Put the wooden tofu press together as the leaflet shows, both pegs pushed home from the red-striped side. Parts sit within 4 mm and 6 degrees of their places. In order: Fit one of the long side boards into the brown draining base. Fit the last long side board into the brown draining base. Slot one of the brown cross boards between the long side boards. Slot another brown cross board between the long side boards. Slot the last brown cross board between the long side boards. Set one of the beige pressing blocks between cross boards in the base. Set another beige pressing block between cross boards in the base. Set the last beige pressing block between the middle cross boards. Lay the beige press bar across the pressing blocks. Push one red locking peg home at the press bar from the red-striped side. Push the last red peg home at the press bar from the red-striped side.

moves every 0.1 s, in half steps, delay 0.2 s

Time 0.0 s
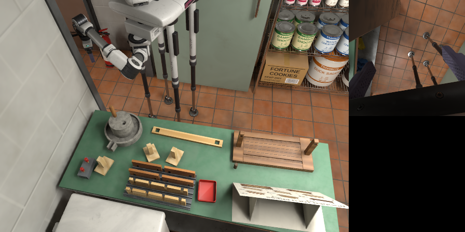C554 R358762548495600503470495595110e425745499

hold
R500494500
R500482500e500482500
R500464500e500464500
R500452500e500452500
R500446500e499450502
R500450500e499452502
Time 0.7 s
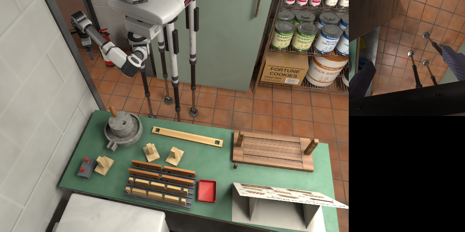C554 R358756548495600503470495595110e425741499

R500454500e500456500
R500464500e501460498
R500478500e502470497
hold
hold
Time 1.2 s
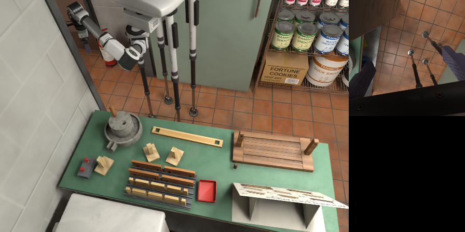C554 R358744548495600503470495595110e425727499

hold
hold
hold
R522498500
R546500499
R572500497e578498508
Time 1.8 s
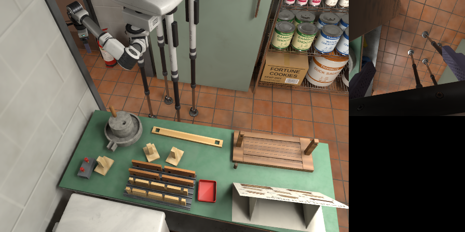C554 R359744548495600503470495595110e425727499

R588498498e598498514
R589498499e607496523
R580500498e593504523
R562500497e566508517
R542500499e546506514
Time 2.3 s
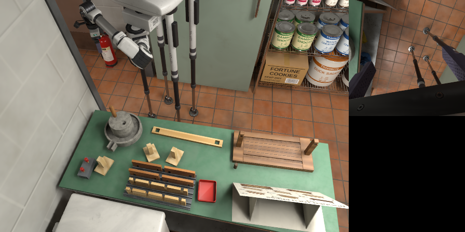C554 R377744548494600503470495595110e445728501

R520500499e528498511
R506500502
hold
hold
hold
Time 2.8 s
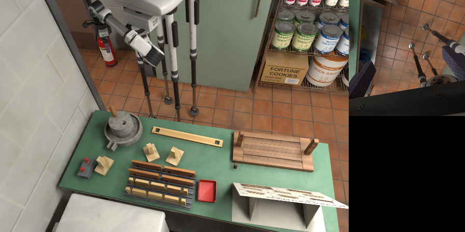C554 R386744548494600503470496595110e457728505

B504504506
B511512516
B519521528
B526529539
B531534547
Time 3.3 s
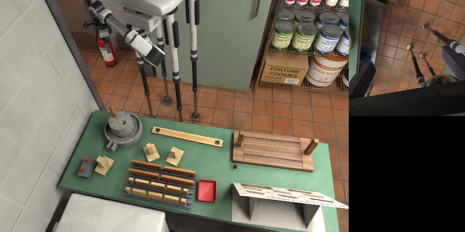C554 R388744544495600502469496595110e460728502

B535538552
B536540554
B536540554
B533538551
B529533545
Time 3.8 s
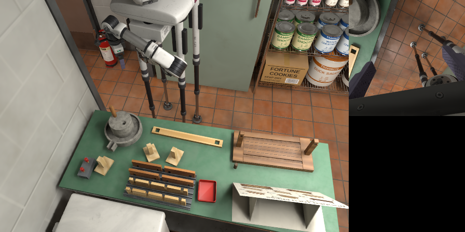C554 R412744510494600502453496588110e490728481

B524527537
B518519527
B510511515
hold
R498498503
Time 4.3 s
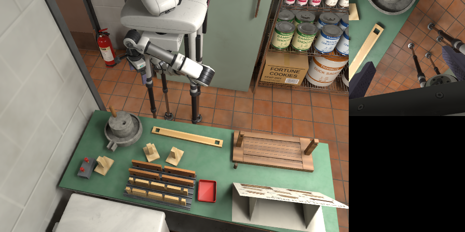C554 R439744484494600501440495580110e520728468

hold
hold
hold
hold
hold
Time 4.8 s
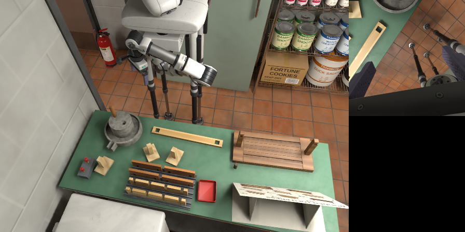C554 R440744483494600501439496579110e521728467

R482490505509498508460
R465480513520494518460
R453474517526492522460
R450472518528490523460
R449468516530490524460
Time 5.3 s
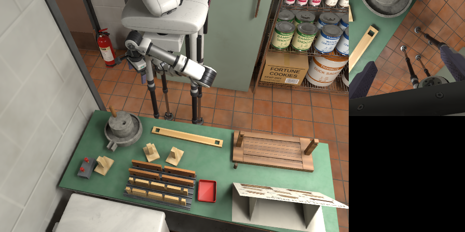C554 R434741485484598512438480576090e520729465

R449466516531490525462
R450462515531490525500
R451460513530490524500
R453458510531490523500
R455454506531490523500
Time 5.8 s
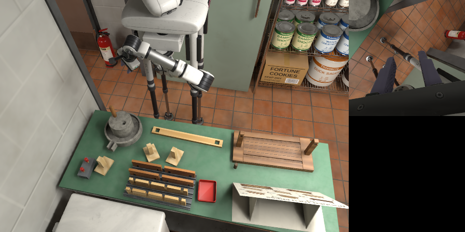C554 R422732489463587533439450562038e518731462

R457450503531488523500
R457448500532488521500
R459446497533488519500
R462444492533488519500
R466444487533486519500
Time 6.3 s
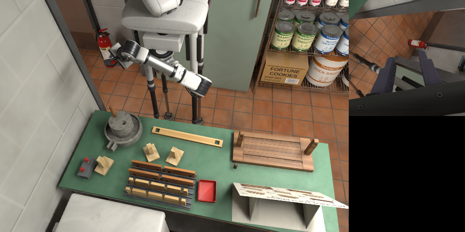C554 R411719490444566551446425538038e515735458

R465442484533486519500
R467440481534488518500
R469440475534488518500
R472440470534486518500
R474440466535486516500
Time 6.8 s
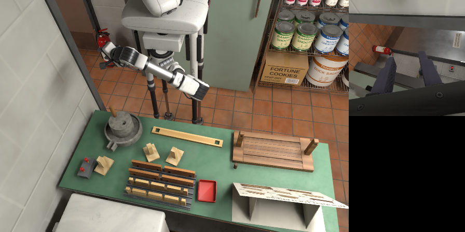C554 R401702485428535560458409503038e511739454

R476442463535488516500
R477444459535488516500
R477446454533486515500
R481446449534486513500
R483446446536486514500
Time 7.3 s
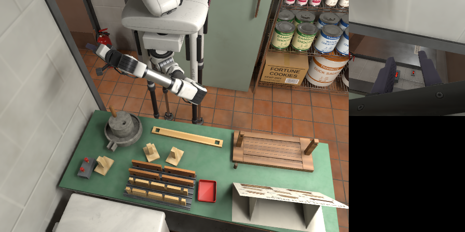C554 R395688476419508558471408473038e509742452

R485450442536486514500
R487454436534486513500
R489456433534486513500
R490458429534486513500
R490462424534484513500
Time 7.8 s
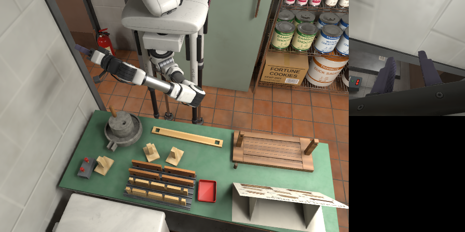C554 R391674460413481545487420442038e507745450

R493468416533482512500
R495472413533482512500
R497474407533482512500
R498480405533480512500
R501486400533478512500
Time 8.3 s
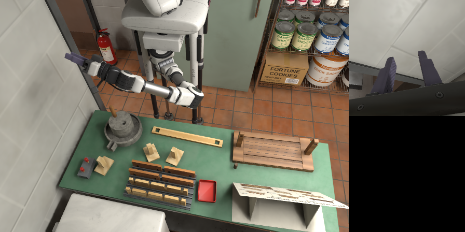C554 R389665439411460523505441419038e505746449

R503492397530476513500
R505498393527474510500
R509504391527472510500
R513510389525470509500
R517516387525470509500
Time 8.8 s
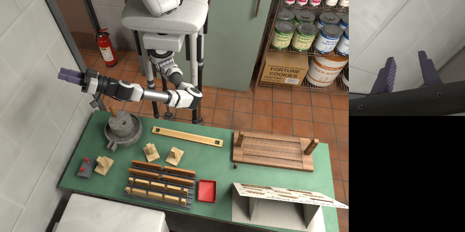C554 R390663408415448489531469410038e504746448

R520522389524470506500
R525528389524468506500
R530530393523468508500
R532536397523468508500
R534542400524468506500e498484503
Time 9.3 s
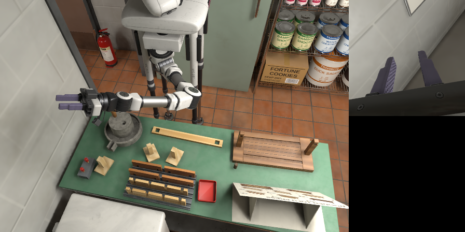C554 R395668381425448458554490416038e503745448

R536544404526468505500
R540548409524470506500
R540554414526472508500
R540560417528472509500
R539560425528474509500
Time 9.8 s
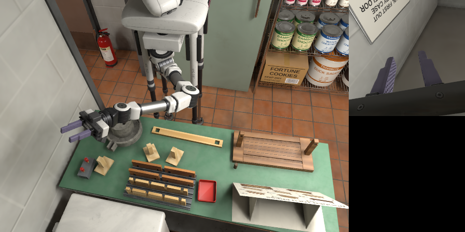C554 R406682353446459427576513437038e501743447

R539566433531474508500e490484501
R542570436532476509500e490484501
R540570443531476511500e487488498
R540576447530478513500e486496496
R534578455531478511500e484500495
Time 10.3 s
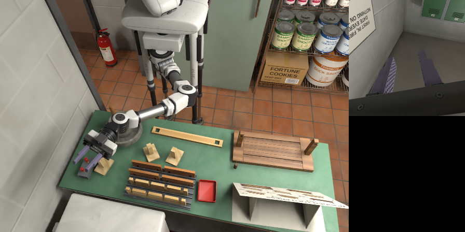C554 R415698337465476409585533459038e498741447

R535582461533478512500e484508492
R534584467533480512500e485512490
R534586470533480512500e486510493
R531586475533480512500e483508493
R531586482531478511500e481514490
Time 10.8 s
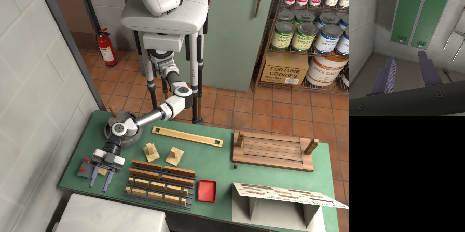C554 R425719325485501401586550488038e494742445

R532586488531478511500e486516493
R532588492531478511500e484516492
R533590498532478509500e484516492
R531588504532478509500e484516492
R531588508531476508500e481520490
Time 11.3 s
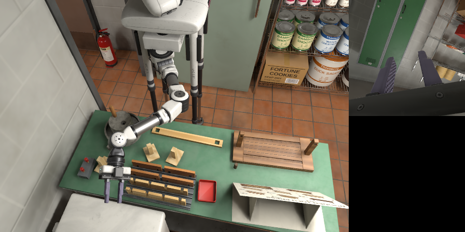C554 R433743322503529404579558520038e490746443

R531586511531476508500e483516493
R530584517532476506500
R528582523532476506500
R526580529532476506500
R527576532531474504500
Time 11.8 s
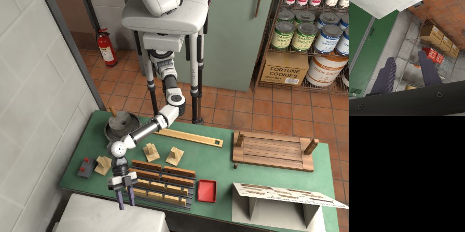C554 R441766325518556419568553551038e486750441

R525572538529474503500e479510491
R525570543529474503500e481510492
R523564546531474501500e482512498
R520562549532474499500
R521556552530474498500
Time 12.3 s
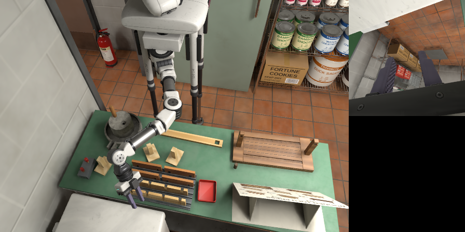C554 R447786335532576443551537578038e481755439

R520554554530474498500
R520550556530474498500
R519550555529474500500
R514540548524478499500
R509530537520484499500
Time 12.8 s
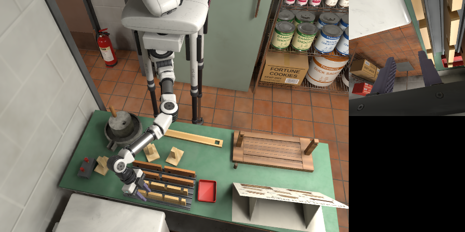C554 R453800349542587475531512594038e477760438

R506516520511490498500
hold
hold
hold
R509518497502500501500
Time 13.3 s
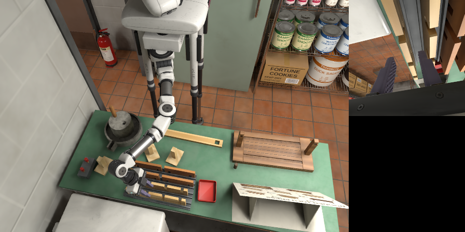C554 R454806355545589490521500598038e474763438

R522536493
R527546491501498503500
R523544494
R519536496502500501500e509508501
R514530497
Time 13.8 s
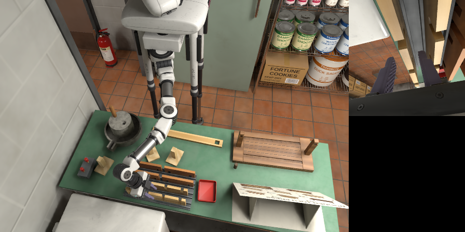C554 R459813354544589491520500598038e475766438

R508516498
R503508499
hold
hold
hold
hold
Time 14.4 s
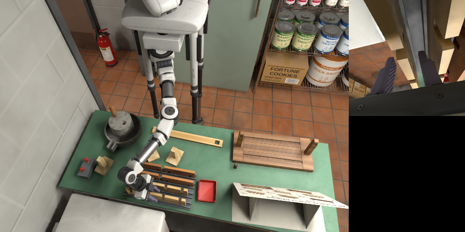C554 R461818353544590492520499598038e477768438

hold
hold
R499500502
hold
R500500500
hold
R500500500500500500462
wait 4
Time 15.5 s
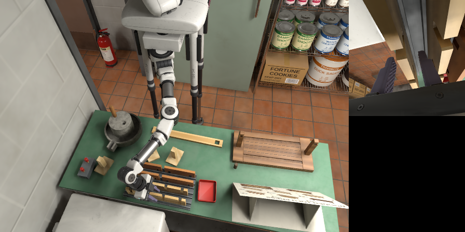C554 R461818354544590492520499598038e477768438

hold
hold
hold
R500488500
R500464500
R500434500
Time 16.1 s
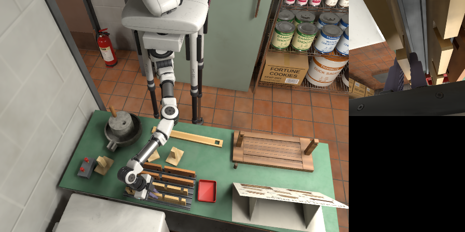C554 R461818354544590492520499598011e477768438

R500408500
R513398509500498500500
R538406522e542452509
R565432536e581454519
R586462547500498500500e606454531
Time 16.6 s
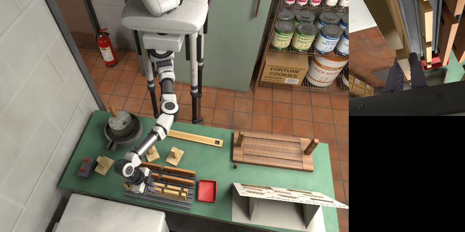C554 R463798355544590492520499598011e477760438

R597486552e617452548
R602500555e610446555
R601508557e599454558
R601510557e591474558
R600508556502498501500e586488562
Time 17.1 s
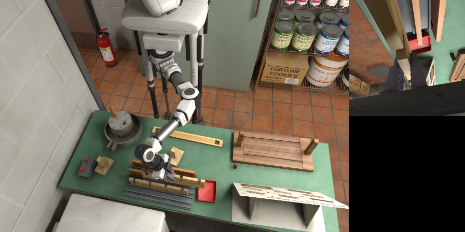C554 R486791368544589491519500598011e503747448

R601508554
R602506553501498498500
R602506548
R604506546e558498564
R606508543502498501500e553498566
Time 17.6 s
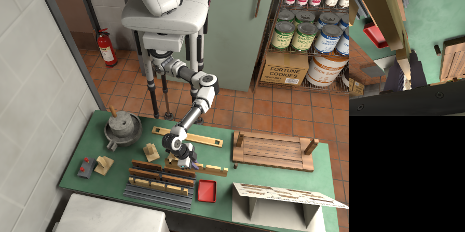C554 R513793382545589492518500598011e526744464

R608506540e546500561
R606506536e541504558
R607506534e536506555
R609506531e531506551
R609506526500498500500e524504544
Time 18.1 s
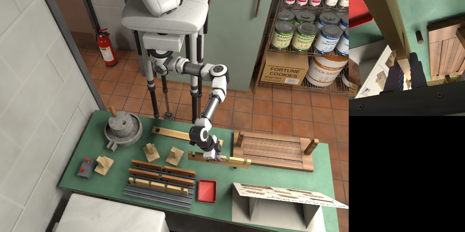C554 R541795393544589492518500598011e540744481

R611506525
R610506522
R609506519
R609506519501498498500
R611504518
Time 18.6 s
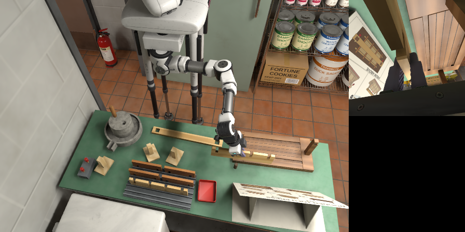C554 R570797399544590493517500599011e546747492

R611506518
R612510516
R605520514e498518489
R592534513498498499500e497522483
R568538509e498526482
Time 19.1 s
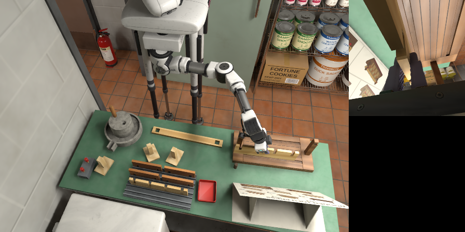C554 R600799404544589493516499599011e548752494

R537540505e499522490
R512530500
hold
R498502499
hold
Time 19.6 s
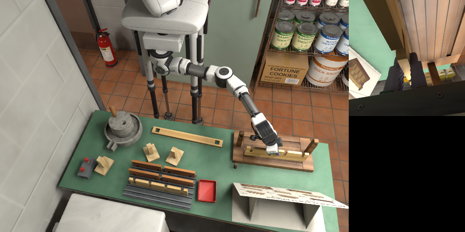C554 R613808406545589493515500599011e548758491

hold
R496508502501500503500
R495516504499500504500
R497518505499500504500
R499514502
R500512500
R500510500
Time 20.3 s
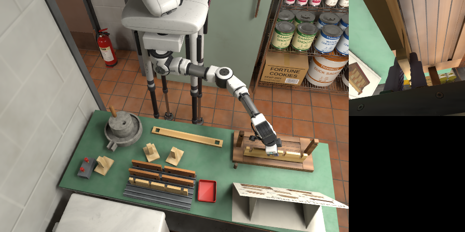C554 R612811407543590493515501599011e548759492

R503506499
R507502500
R506504499
R500508500499500497500
R497508501499500494500
